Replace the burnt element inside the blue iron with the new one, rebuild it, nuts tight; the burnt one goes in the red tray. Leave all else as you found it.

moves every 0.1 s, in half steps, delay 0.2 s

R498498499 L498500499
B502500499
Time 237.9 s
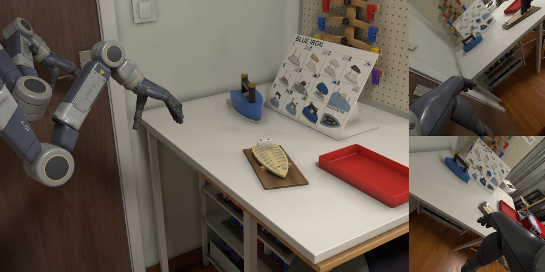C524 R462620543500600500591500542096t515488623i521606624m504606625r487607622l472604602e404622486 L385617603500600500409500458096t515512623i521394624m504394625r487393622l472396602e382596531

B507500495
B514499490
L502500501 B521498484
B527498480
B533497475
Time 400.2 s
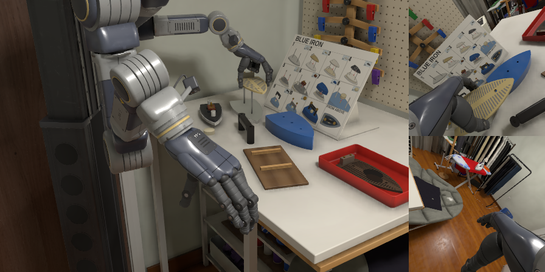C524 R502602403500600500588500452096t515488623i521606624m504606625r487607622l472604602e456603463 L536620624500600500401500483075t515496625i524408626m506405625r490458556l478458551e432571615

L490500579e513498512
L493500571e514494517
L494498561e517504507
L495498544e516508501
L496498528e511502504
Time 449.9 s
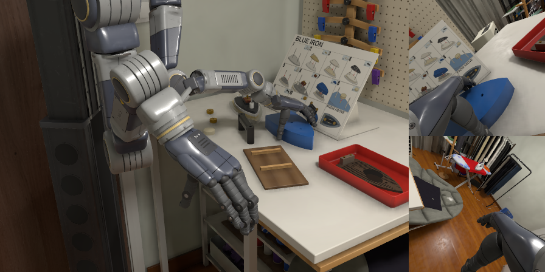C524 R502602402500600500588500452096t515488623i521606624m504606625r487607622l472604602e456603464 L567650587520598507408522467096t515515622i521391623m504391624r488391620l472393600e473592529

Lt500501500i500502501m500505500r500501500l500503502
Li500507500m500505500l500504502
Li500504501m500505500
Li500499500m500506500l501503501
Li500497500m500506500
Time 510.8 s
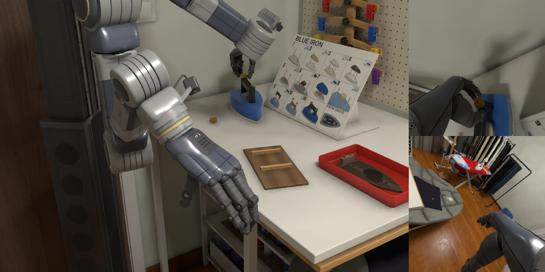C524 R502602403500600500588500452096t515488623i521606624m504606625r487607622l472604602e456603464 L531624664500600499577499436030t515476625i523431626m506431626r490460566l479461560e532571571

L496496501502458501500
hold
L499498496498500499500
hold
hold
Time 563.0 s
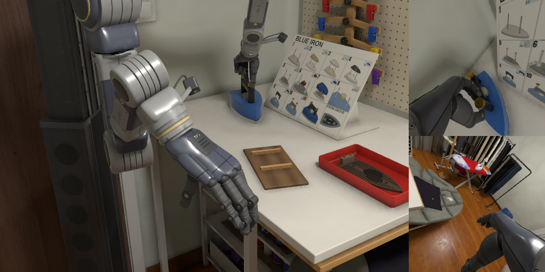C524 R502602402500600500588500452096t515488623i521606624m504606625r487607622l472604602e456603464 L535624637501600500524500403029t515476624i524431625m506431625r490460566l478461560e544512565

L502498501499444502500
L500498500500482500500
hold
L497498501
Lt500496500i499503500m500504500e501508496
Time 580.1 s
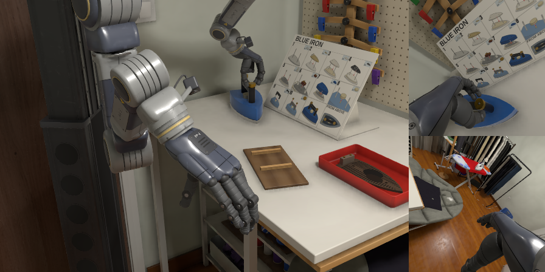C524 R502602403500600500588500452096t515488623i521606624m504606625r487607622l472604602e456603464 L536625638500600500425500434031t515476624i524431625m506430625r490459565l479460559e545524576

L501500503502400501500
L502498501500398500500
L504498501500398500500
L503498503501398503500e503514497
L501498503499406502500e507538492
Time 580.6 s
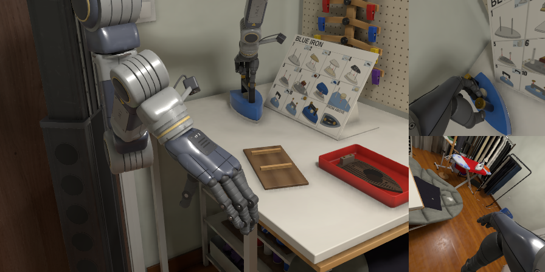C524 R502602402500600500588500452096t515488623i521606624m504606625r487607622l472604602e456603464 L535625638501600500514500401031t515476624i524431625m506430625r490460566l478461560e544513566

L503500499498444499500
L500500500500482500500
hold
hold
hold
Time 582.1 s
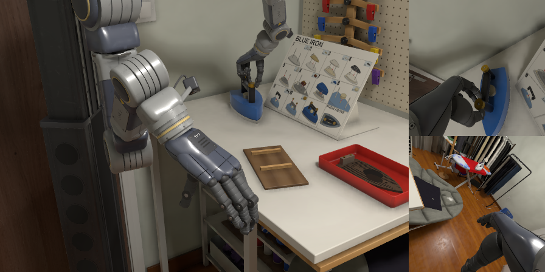C524 R502602403500600500588500452096t515488623i521606624m504606625r487607622l472604602e456603464 L536625638500600500568500427022t515474624i524437625m506437626r490460566l478461560e545519563

L498498499501588498500t501487497i499504499m500507498
L497498501503602499500t501486496i499505498m500507498r500500497
L497498503502604501500t500484495i499507497m500508497r500500497l501499497
L499498504502606501500t499482494i499508497e497502556
L501498504501606498500t499480494i499509497m500509496r500500497e506546529
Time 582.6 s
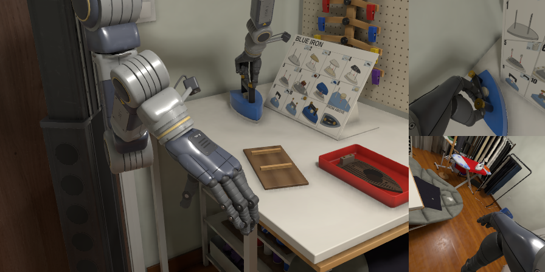C524 R502602402500600500588500452096t515488623i521606624m504606625r487607622l472604602e456603464 L536625638500600500514500401019t516472624i524437625m506438625r490460563l479461557e544513565

L499496502499604497500t499479493r500499497l500500498
L498498499498604499500l500500498
L498498499498606499500r500499497l500500498e495566555
L500498500498606499500e489558562
L499498502499604497500
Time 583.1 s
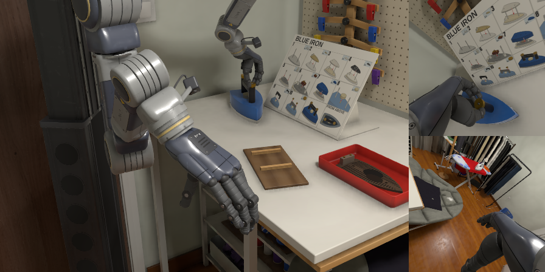C524 R502602403500600500588500452096t515488623i521606624m504606625r487607622l472604602e456603463 L536625638499600500424500435018t516471624i524437625m506438625r490460559l479460553e545524576

L498496499499604497500t498480493r500499499l500499499e481552553
L498498499501606498500
L498498499501606498500e480544538
L498496499500604500500t498481494i498510497r499499499l500499499
L498498499500604500500e484532524
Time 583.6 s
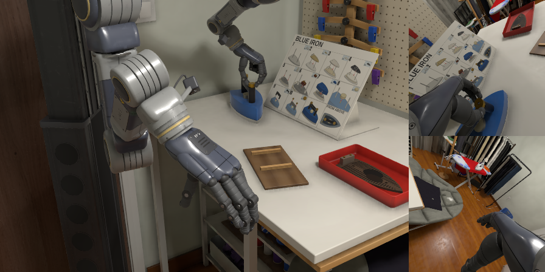C524 R502602403500600500588500452096t515488623i521606624m504606625r487607622l472604602e456603464 L536625638500600500405500530018t516471624i524437625m506438625r490459557l478459552e541539590

L499498497500604500500
L497496497500596500500
L496498499500560500500
hold
L496496499500502500500t494482494r500499500
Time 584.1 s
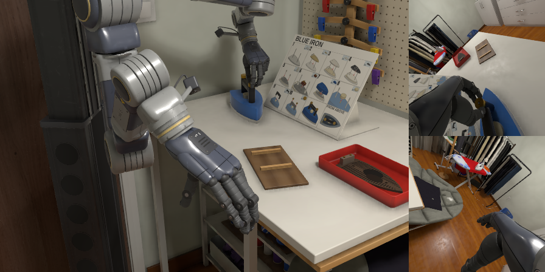C524 R502602403500600500588500452096t515488623i521606624m504606625r487607622l472604602e456603463 L536625638500600501472499596017t518470624i524436625m506439625r490458556l478458551e537549595

hold
Lt495487496i498509498m500506498
Lt498495499i499503499m500502499
Lt500501500i500499500m500499500r500501500
Lt500502500i500498500m500498500
L496494499t500503500i500497500m500497500
L496480499t500504500i500496500m500496500e504486499
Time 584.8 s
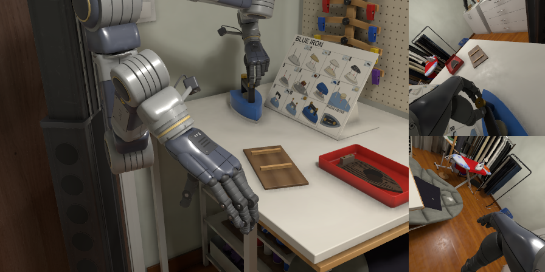C524 R502602403500600500588500452096t515488623i521606624m504606625r487607622l472604602e456603463 L536625638499600500481500598020t519471624i524434626m506438625r490458556l478458551e536550595

L497462497t498512500i500489499m501485499r500501504l501502502e509476499
L497440495501488498500t498516500i500485500m501479499l501502505e514464490
L497424489500476500500t497513500m500484500r500501507l500501504e519434485
L492426464500470500500r500501505l500501503e524406476
Re500502500 L485440439500466500500r500501504l500500504e523396461
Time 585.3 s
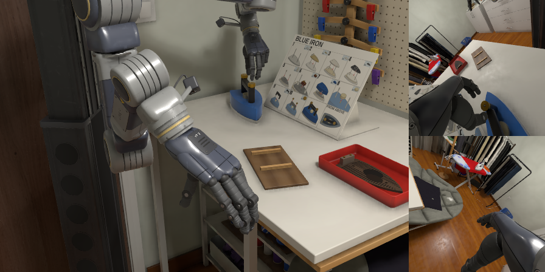C524 R502602403500600500588500452096t515488623i521606624m504606625r487607622l472604602e456603464 L536615638500600501474499597049t517484624i524421625m506420625r490459560l479460554e538545594

L481460421500464500500t499501500r500500502l501501504e515400452
Re503502497 L477476411498464499500r500500502e511428443
L478484407497464501500e510456434
L478484409499464502500l500500501e508464427
L477486411500464500500e501466429
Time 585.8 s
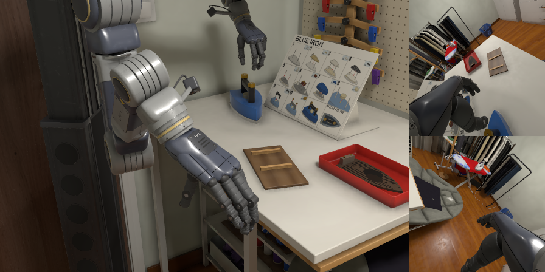C524 R502602403500600500588500452096t515488623i521606624m504606625r487607622l472604602e456603463 L532603619500600500444500583057t515489624i524417626m506416625r490460565l479461559e543520583

L477484411498464499500e497470428
L477484413497466501500e495478423
L479484420500468500500
L483490440500474500500
L489494461500484500500
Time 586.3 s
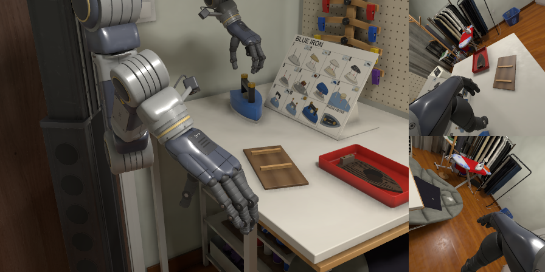C524 R502602403500600500588500452096t515488623i521606624m504606625r487607622l472604602e456603463 L526599594500600500420500560057t515489624i524417626m506416625r490460566l478461560e543511562

L493496481500492500500
hold
hold
hold
hold
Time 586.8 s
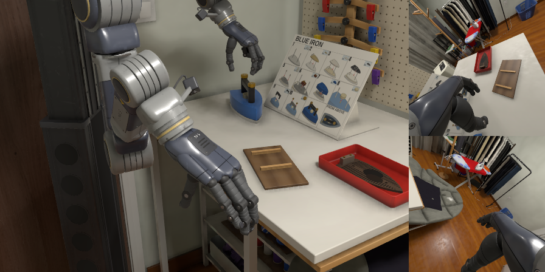C524 R502602402500600500588500452096t515488623i521606624m504606625r487607622l472604602e456603463 L524597587500600501414500550057t515489624i524417626m506416625r490460566l478461560e541507553

hold
hold
hold
hold
hold
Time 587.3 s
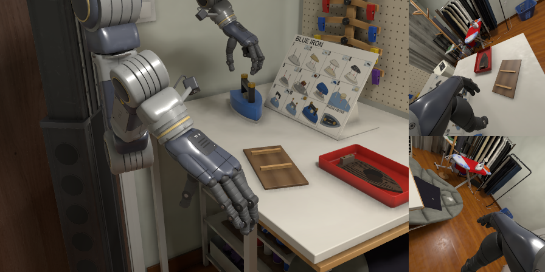C524 R502602402500600500588500452096t515488623i521606624m504606625r487607622l472604602e456603463 L524597587500600501414500550057t515489624i524417626m506416625r490460566l478461560e541508553

hold
hold
hold
hold
hold
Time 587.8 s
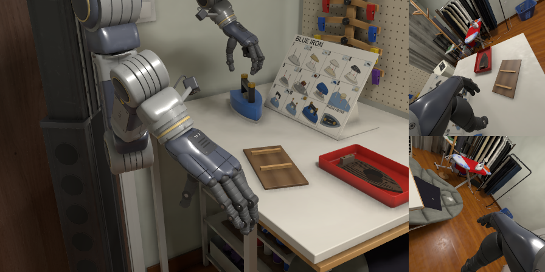C524 R502602402500600500588500452096t515488623i521606624m504606625r487607622l472604602e456603463 L524597587500600500414500551057t515489624i524417626m506416625r490460566l478461560e541508553

done
